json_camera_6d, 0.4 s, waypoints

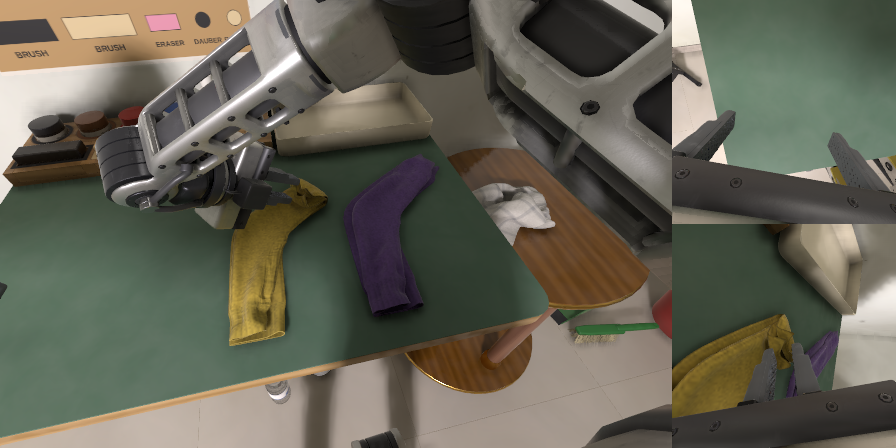R -74 -53 481, 52 0 85, 42 -87 -26, 20. L -378 54 301, 4 46 89, 99 12 -10, 110. Base. Head -15 48. Camera 1149, 0 -67 -74
{"right": {"position": [-0.074, -0.053, 0.481], "rotation": [-0.739, -0.499, 0.453, 0.425, -0.867, -0.262], "gripper": 0.020}, "left": {"position": [-0.378, 0.054, 0.301], "rotation": [0.150, -0.881, 0.448, 0.988, 0.117, -0.102], "gripper": 0.110}, "base": [0.000, 0.000, 0.000], "head": [-0.261, 0.839]}

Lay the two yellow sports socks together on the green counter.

{"right": {"position": [-0.071, -0.069, 0.468], "rotation": [-0.737, -0.502, 0.453, 0.574, -0.819, 0.025], "gripper": 0.020}, "left": {"position": [-0.378, 0.054, 0.301], "rotation": [0.150, -0.881, 0.448, 0.988, 0.117, -0.101], "gripper": 0.110}, "base": [0.000, 0.000, 0.000], "head": [-0.262, 0.839]}
